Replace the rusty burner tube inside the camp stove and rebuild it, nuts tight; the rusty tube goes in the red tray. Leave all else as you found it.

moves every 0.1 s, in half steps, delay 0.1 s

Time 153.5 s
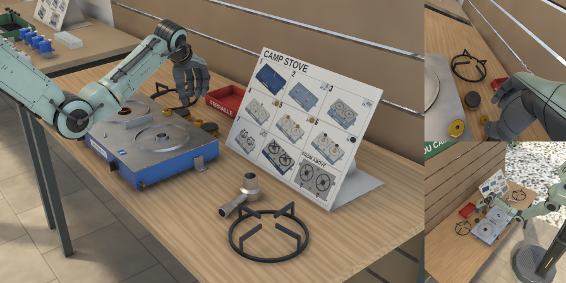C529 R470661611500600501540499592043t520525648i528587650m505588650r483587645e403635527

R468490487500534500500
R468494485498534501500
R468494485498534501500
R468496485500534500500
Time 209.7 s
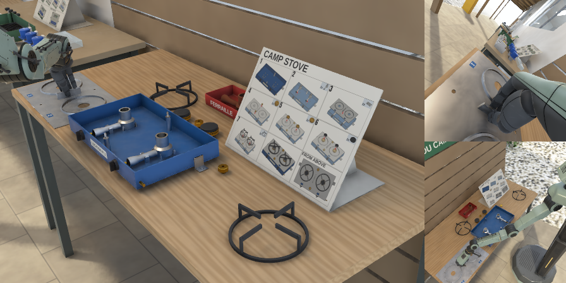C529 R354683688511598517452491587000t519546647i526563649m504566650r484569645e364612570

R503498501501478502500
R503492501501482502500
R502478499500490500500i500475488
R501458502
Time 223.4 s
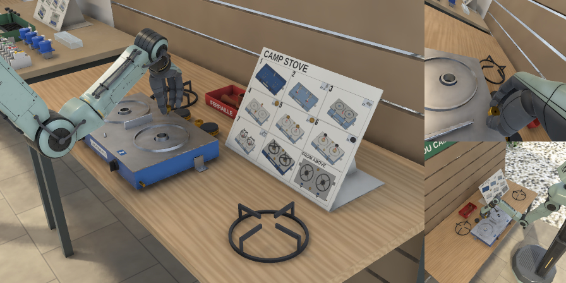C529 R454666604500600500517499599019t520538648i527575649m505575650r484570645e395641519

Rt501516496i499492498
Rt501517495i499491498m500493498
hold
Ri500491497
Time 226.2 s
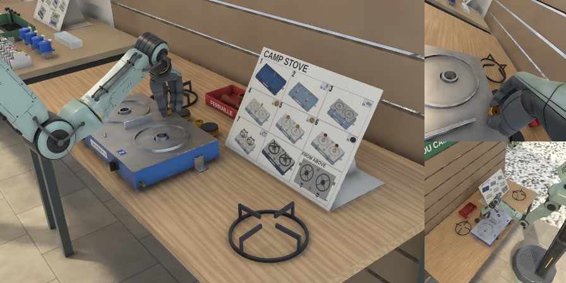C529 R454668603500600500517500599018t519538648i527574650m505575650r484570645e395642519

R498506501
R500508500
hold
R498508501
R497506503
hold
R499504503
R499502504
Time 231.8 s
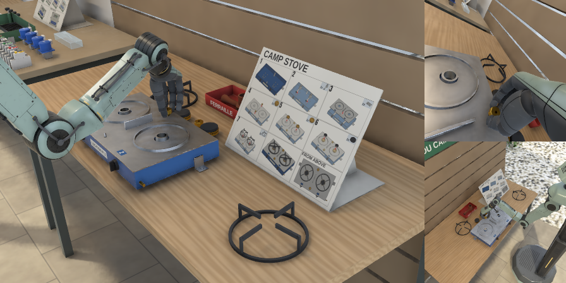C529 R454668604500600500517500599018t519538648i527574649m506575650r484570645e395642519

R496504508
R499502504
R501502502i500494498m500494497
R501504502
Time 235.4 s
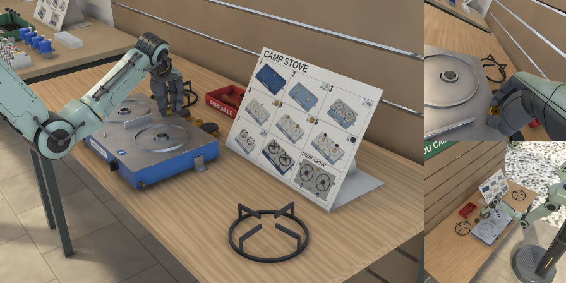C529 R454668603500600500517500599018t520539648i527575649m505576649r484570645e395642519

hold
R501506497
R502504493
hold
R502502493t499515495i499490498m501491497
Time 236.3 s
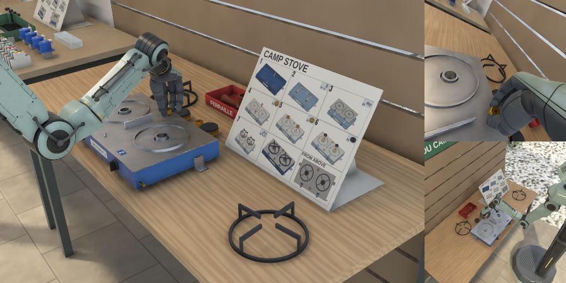C529 R454668603500600501517499599018t519539648i527575650m506576650r484570645e395642518

hold
R499508496
R498506494
R496506495
R497506497
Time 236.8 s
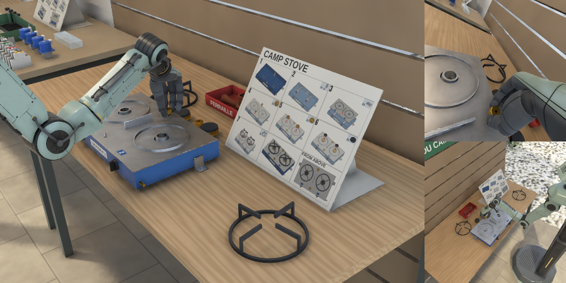C529 R454668603500600501517499599018t519539648i527575650m506576650r484570645e394642518

R499508498
hold
R499510498
hold
R497508497
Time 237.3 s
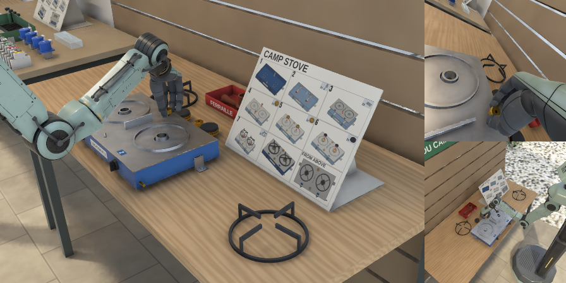C529 R454668603500600501517499599018t519539648i527575650m506576650r484570645e395642518

R494506496
R494506496
R492504496
R493502498
R496504499
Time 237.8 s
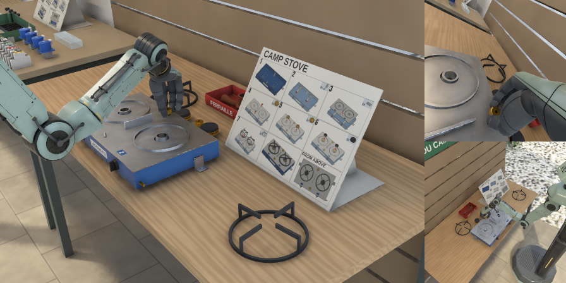C529 R454668603500600501517499598018t519539648i527575650m506576650r484570645e394642518

R497506499
R497508499
R498510501
hold
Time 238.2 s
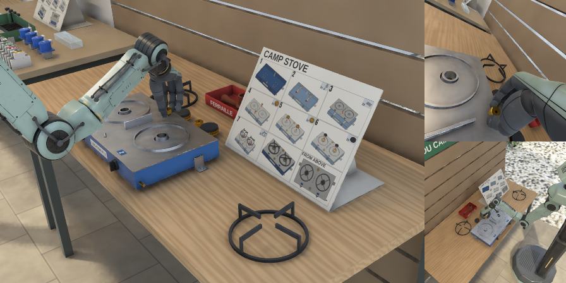C529 R454668603500600501517499599018t519538648i527574650m506576650r484570645e394642519

R494506500
R492506501
R492504503
R491502503
R494504502
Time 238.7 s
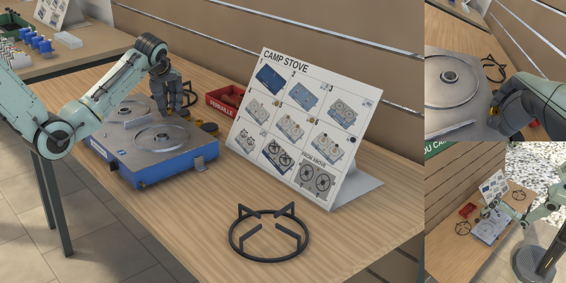C529 R454668603500600500517500598018t518538648i527574650m506576650r484570645e394642519

R498504501
R498506501
R498508501
Rt502517495i500492497
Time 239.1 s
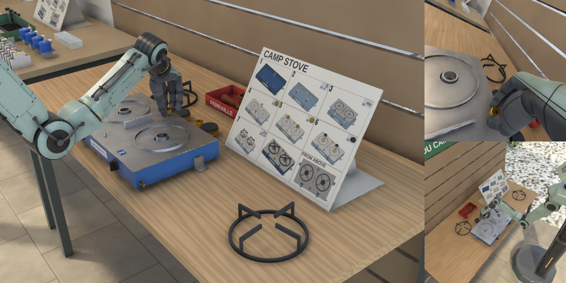C529 R454668604500600500517500599018t518538648i527574650m506575650r484570645e394642519

R496506501
R496504506
R494504506
R494502506
R497502505
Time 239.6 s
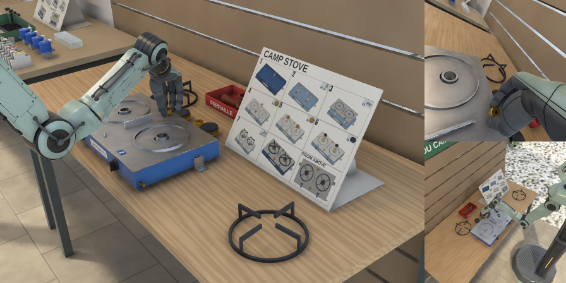C529 R454668604500600500517500598018t519537648i527573649m506575649r484570645e395642519

R499504504
R499504503
R499506503
R501508502
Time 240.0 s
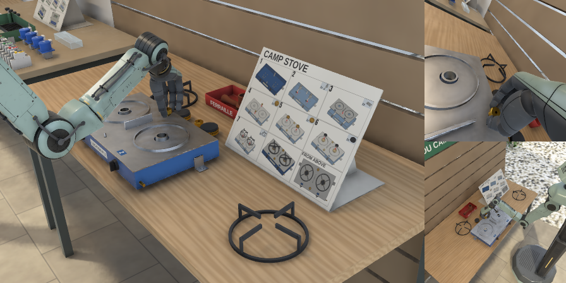C529 R454668604500600500517500599018t519537648i527573649m506575649r484570645e395642519

R499506503
R499504504
R501504504
hold
R501506502
hold
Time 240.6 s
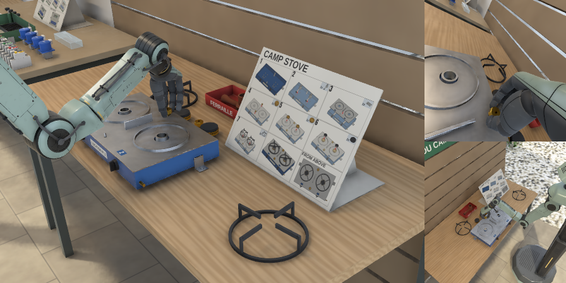C529 R454668604500600500517500599018t519537648i527573649m506575649r484570645e395642519

R500508500
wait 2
R501506502t500509498i500497499m500496499
R501506504502500499500t500501500i500499500m500499500
R504506505506500500500t500499500i500501500m500501500r500501500
R504506507508500499500
R507506508508500497500t500501499i500502500m500502500r500502500
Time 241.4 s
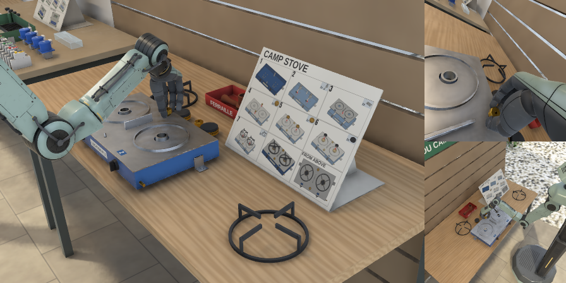C529 R455668604500600503517497599022t520534649i527574649m506575649r484570645e394642518

R504504513508500497500t499502499i500502500m500502500r500502500
R494504525t498500499i500505500m500505500r500505500
R484506541t498498499i500509500m500508500r500512500
R489508550t500498499i500512501m500511501r500512500
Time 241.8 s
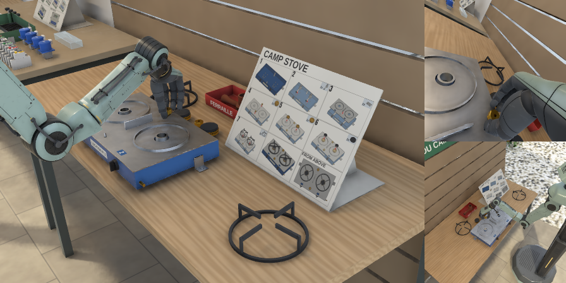C529 R454668607502600506517494598038t518522649i527578649m506579649r483575645e394642519

R501508552t502501499i500513501m500511501r500513500
R520506548t501504499i500512501m500511500r500514500
R538506538t498509499i500507500
R546504510t493511499
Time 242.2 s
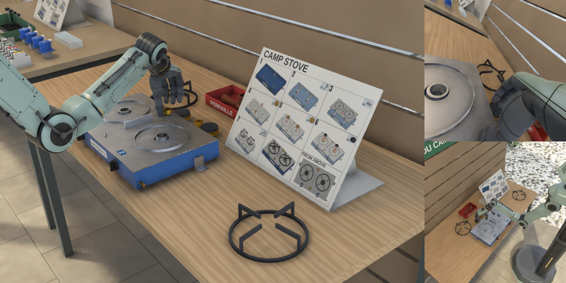C529 R455668617501600505517494598063t525512649i527594650m506593650r483593645e398638526

R544504481t490507499
R523504461t490500500
R501504451t493494500
R475502464t497492501
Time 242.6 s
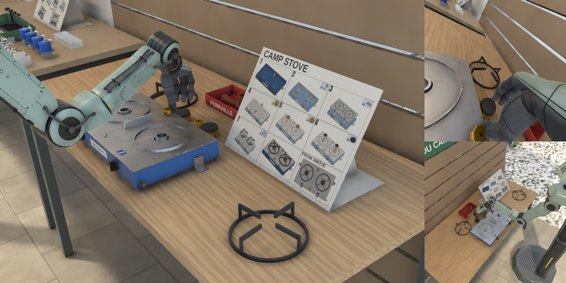C529 R462669613501600506517494598052t516525647i527595650m506595650r483596645e399639522

R461502483t500492501
R460502507t504494501
R466504524t509495501
R480504536501500502500t513501502
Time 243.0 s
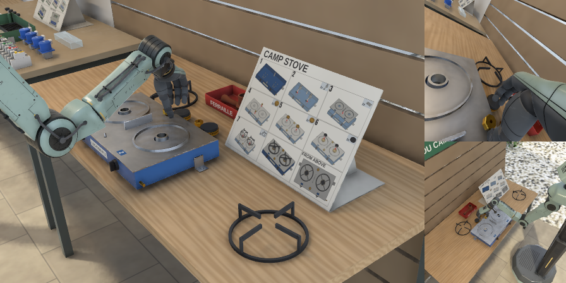C529 R455669610502600507517493598066t507510647i527595650m506595650r483596645e395641521

R495504542t515508502
R513504544t513516501
R531504536t506522500
R544504506t498523500
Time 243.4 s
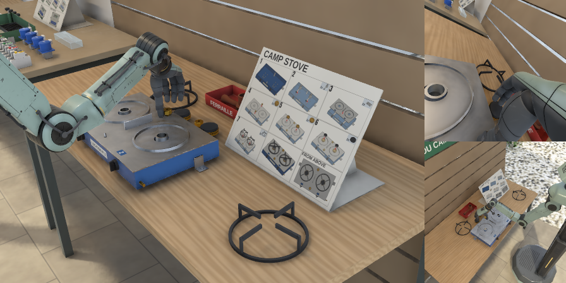C529 R455668618501600506517494598070t528507649i527595650m506595650r483596645e398638526

R543506477t495517499
R523504461t493507500
R501504453t490498500
R477504461t492489502
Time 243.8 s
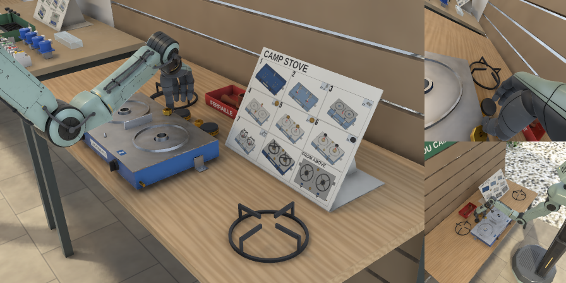C529 R461668614501600507517493598041t524536646i527595650m506595650r483596645e399639523

R460506475t496481503
R456506500t502479503
R459504522t510481502
R472504537t515490501
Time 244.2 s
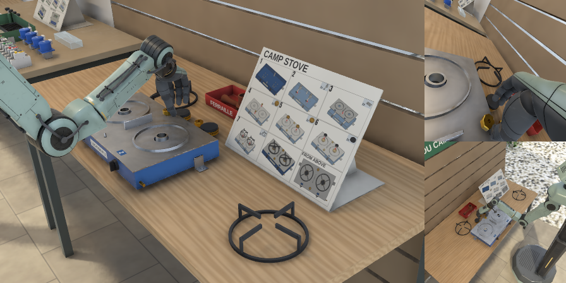C529 R456668610502600507517493598062t504515647i527595650m506595650r483596645e395641521

R489504544t520500502
R512504542t518511501
R531504536t510517500
R542504507t501519500
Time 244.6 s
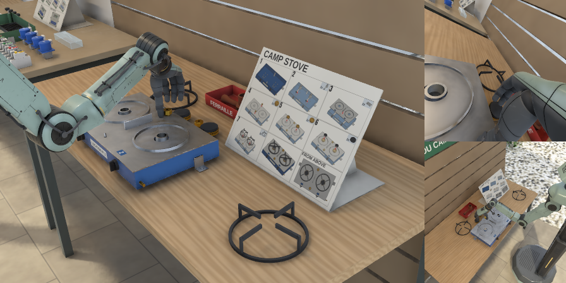C529 R455669618501600506517494598074t529503648i527595650m506595650r483596645e398638526

R541504478t498517500
R525504460t493512500
R507506451t490500501
R486506458t487489502
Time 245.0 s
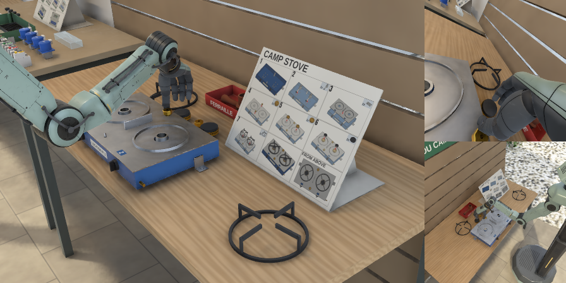C529 R460668614501600507518493598041t536536645i527595650m506595650r483596645e399639523

R469508470t485477504
R465510489t482469504
R470512506t484461505
R485514520t486457503
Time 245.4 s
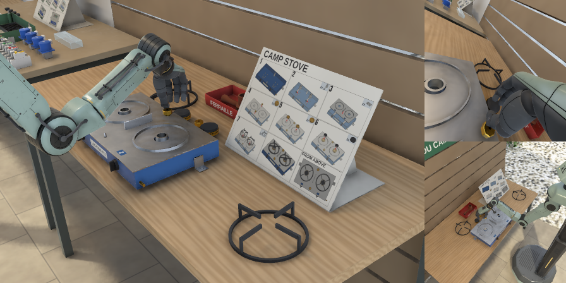C529 R454667613502600508517492598036t522541644i527595650m506595650r483596645e395641521

R502516525t490459501
R520516521t493464499
R535518511t495470498
R545518489t493476498
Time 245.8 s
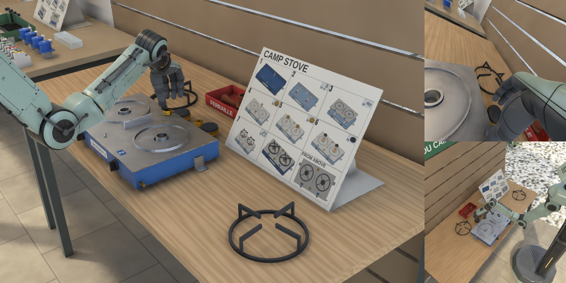C529 R455667619501600506517494598062t520514648i527595650m506595650r483596645e398637527

R545516464t490481498
R530516446
R510518436t485476497
R479508454t499488498
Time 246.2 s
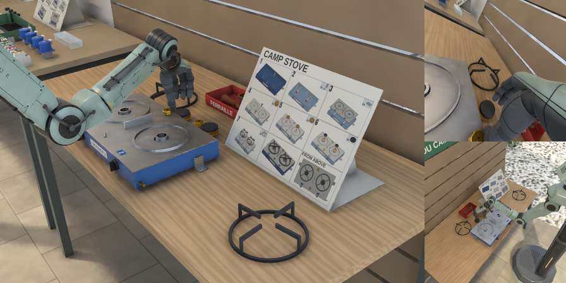C529 R462669613501600506518494598075t511502648i527595650m506595650r483596645e399639522

R460504482t503503500
R468504500t505509501
R489504504t507513501
Rt508514501
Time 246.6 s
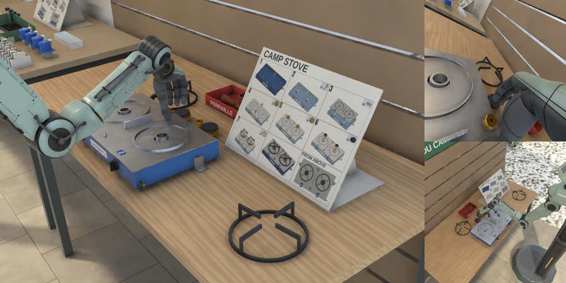C529 R456669609502600506517493598074t512503647i527595650m506595650r483596645e395641520

Rt507513500
Rt506511500
Rt504509500
R490504514t504509500
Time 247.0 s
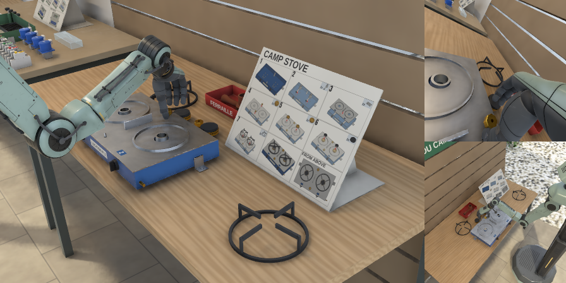C529 R456669609501600506517494598064t518513647i527595650m506595650r483596645e395641520

R480504530t505510501
R484504541t505511501
R498504545t505515500
R520504540t501516500
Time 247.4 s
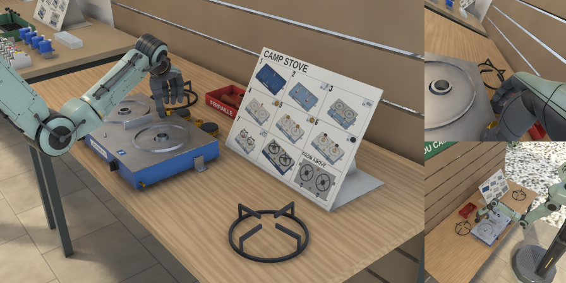C529 R453668614501600506517494598065t524512649i527595650m506595650r483596645e395640523

R536506526t497513499
R540504499t496506500
R535504478t495502500
R518504465t495498500
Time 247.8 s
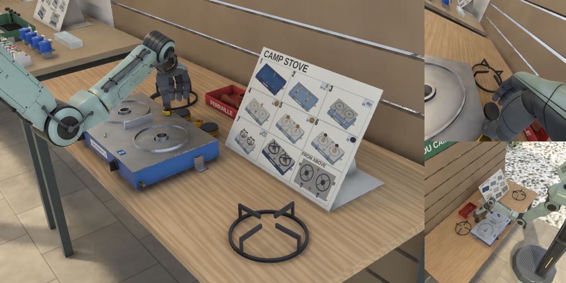C529 R460669617501600506517494598048t524528648i527595650m506595650r483596645e400637525

R499504458t495493500
R478504465t498488501
R463502478t502485502
R458502501t506485502
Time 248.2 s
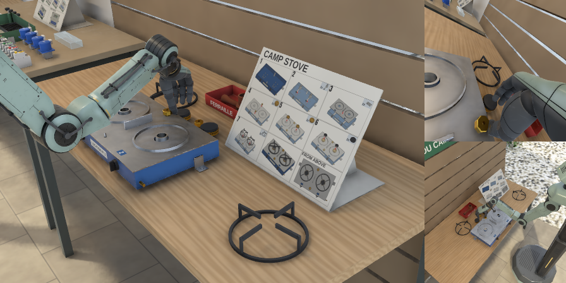C529 R459669610502600507517493598050t511527647i527595650m506595650r483596645e396641520

R461504523t512488502
R475506538t516496501
R491504543t517505501
R515504539t513513501
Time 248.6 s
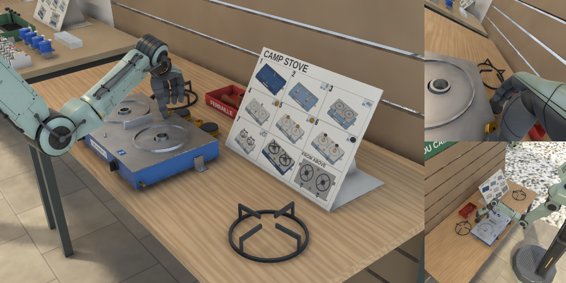C529 R453668614501600506517494598075t519501648i527595650m506595650r483596645e395640523

R535504529t505516500
R541504503t499517500
R539504479t492514500
R528504463t486512500
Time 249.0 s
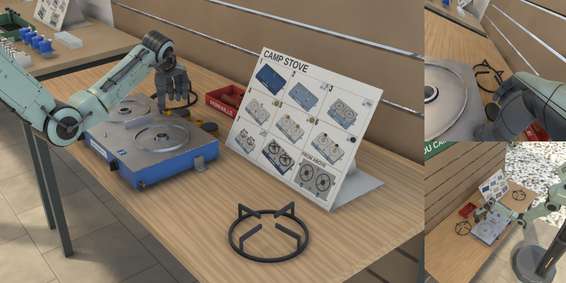C529 R458669618500600506517494598062t540514648i527595650m506595650r483596645e399638525

R515504455t478507501
R495506460t479494502
R479508469t478481503
R473510488t479471504
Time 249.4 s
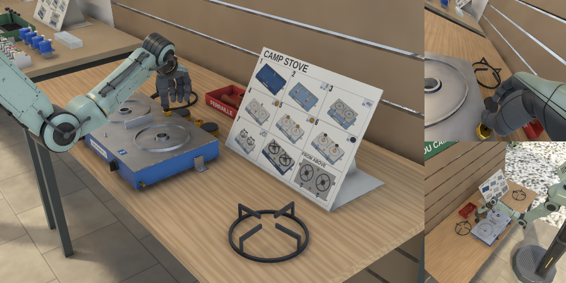C529 R457668612501600508518492598032t531545644i527595650m506595650r483596645e396641521

R477510506t478463503
R487510519t481459502
R504512526t485460500
R524514522t489463499
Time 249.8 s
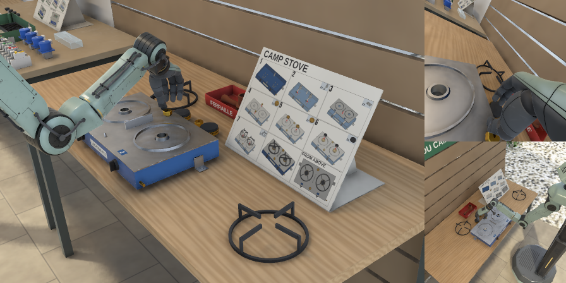C529 R453667616501600507517493598049t515528647i527595650m506595650r483596645e396640524

R539514510t492470498
R545514489t491476497
R545514464t495481498i500498500m500498500r500498500
R533514441t498492500i500495500m500495500r500495500
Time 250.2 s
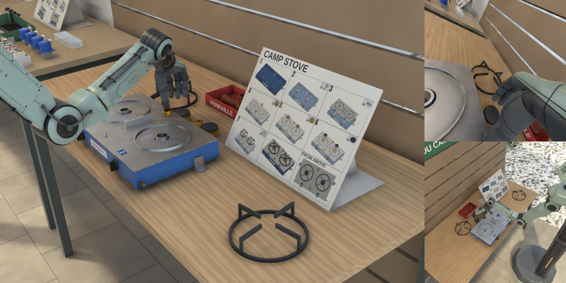C529 R459667619501600506518494598060t516516648i527595650m506595650r483596645e400637526

R506510435t508501501i500491500m500492500r500492500
R474506454i500490500m500490500r500490500
R454508475500498500500t503508500i500489500m500489500r500489500
R464508487496494501500t502508500i500495500m500495500r500495500
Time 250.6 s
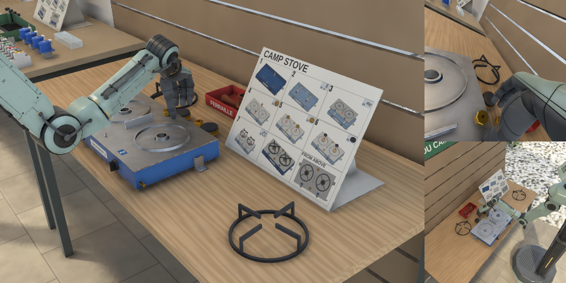C529 R459668607501600507517493598052t517514649i527585650m506585650r483586645e396641519

R485508486492490503500t502510500i500496500m500496500r500496500
R495508485492488503500t503510500
R496508487492490503500t502510500i500499500
R497506492t502502500i500498500
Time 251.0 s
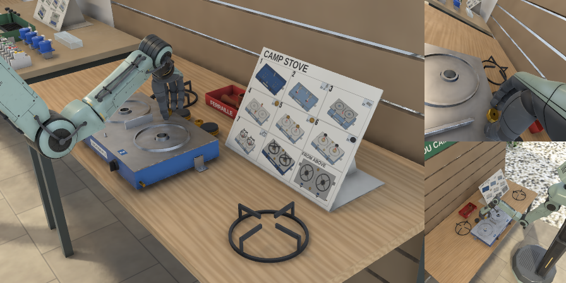C529 R455669604500600501510498600034t518527648i527580650m506580650r483580645e396641519

R499506498498498501500t502511498i500493498m500496499
R499506498t502521495i500487496m500494498
Rt503526492i500481494m500490497r500491500
Rt502523492i500483495m500491497
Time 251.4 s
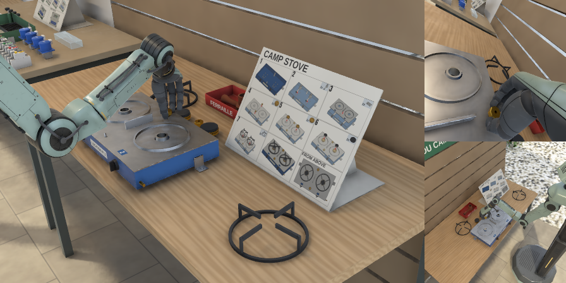C529 R455669603500600500508500600019t520537647i527575649m506576649r483580645e396641519

Rt502523492i499481494m500491497r500492500
Rt502524492i499481494m500491497r500496500
Rt502525491i499481494m500490497r500496500
Ri499481494
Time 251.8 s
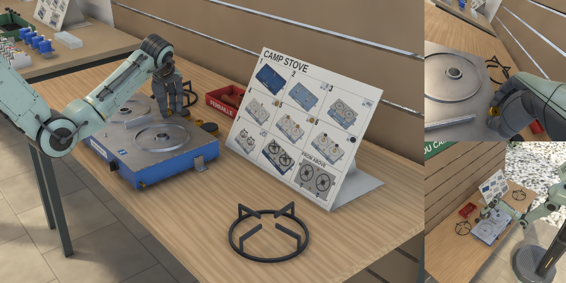C529 R455669604500600500508500600017t520537647i528573649m505574649r483570646e397641519

hold
hold
R502502499
R502500499500506500500
R502500499500532500500
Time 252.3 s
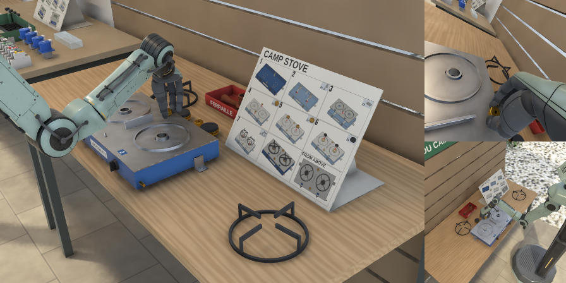C529 R455669604499600501510499599017t520537647i527572650m505573649r483567646e396641519

R501500497497558499500
R501500497497568499500
R501500497499570498500
R501500497499570498500
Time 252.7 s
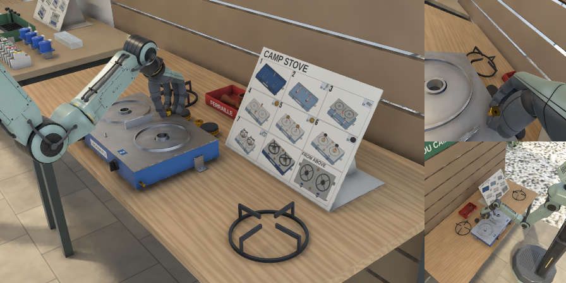C529 R455669604500600501555500584017t520537647i527573650m505574650r483567646e388644517

R501500496500570500500
R501500496498572501500
R501500496497570499500
R499500496497548499500
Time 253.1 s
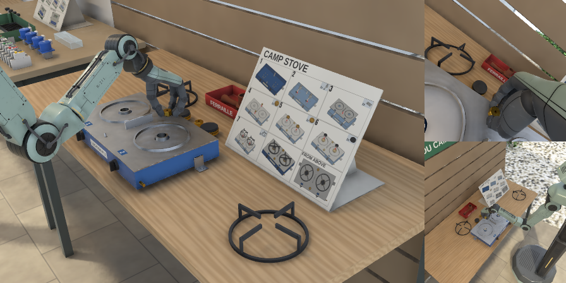C529 R455669604500600501590500544017t519537647i528573650m505574650r483567646e384644521

hold
hold
R500500494498524501500
R500500494498548501500
